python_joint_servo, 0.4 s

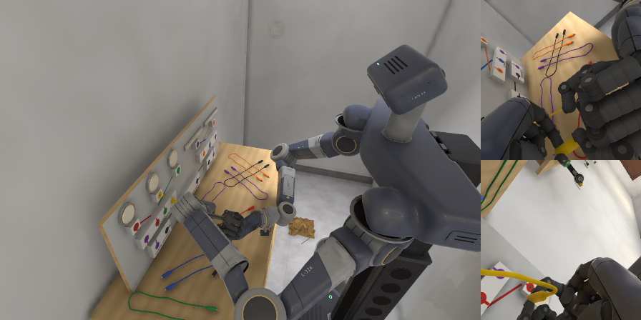R joints 20 50 -112 101 -60 -61 9, 479 91 217, 98 -6 19, 6 100 0, 11, tips 17 29 106, 18 65 108, 6 43 74, -10 40 66, -21 39 60. L joints 40 81 -84 80 108 -69 -57, 513 98 180, 6 0 -100, 1 100 0, 0, tips 17 -35 105, 19 -56 107, 7 -44 63, -10 -41 57, -22 -42 52. Torso joints 635. Base. Camera 302 626 878, 16 -79 -59, -98 -21 2
right.servo_j([0.351, 0.874, -1.962, 1.766, -1.040, -1.071, 0.154])
right.gripper.move(0.011)
right.move_thumb(0.017, 0.029, 0.106)
right.move_index(0.018, 0.065, 0.108)
right.move_middle(0.006, 0.043, 0.074)
right.move_ring(-0.010, 0.040, 0.066)
right.move_little(-0.021, 0.039, 0.060)
left.servo_j([0.694, 1.407, -1.468, 1.395, 1.878, -1.206, -0.995])
left.gripper.move(0.000)
left.move_thumb(0.017, -0.035, 0.105)
left.move_index(0.019, -0.056, 0.107)
left.move_middle(0.007, -0.044, 0.063)
left.move_ring(-0.010, -0.041, 0.057)
left.move_little(-0.022, -0.042, 0.052)
torso.move(0.635)
base.move(0.000, 0.000, 0.000)

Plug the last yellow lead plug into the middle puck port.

right.servo_j([0.309, 0.866, -1.934, 1.743, -1.033, -1.073, 0.146])
right.gripper.move(0.010)
right.move_thumb(0.017, 0.028, 0.106)
right.move_index(0.017, 0.066, 0.108)
right.move_middle(0.006, 0.044, 0.074)
right.move_ring(-0.010, 0.040, 0.065)
left.servo_j([0.688, 1.426, -1.453, 1.391, 1.910, -1.247, -1.017])
left.move_thumb(0.018, -0.044, 0.100)
left.move_index(0.021, -0.047, 0.102)
left.move_ring(-0.010, -0.043, 0.056)
left.move_little(-0.022, -0.042, 0.051)
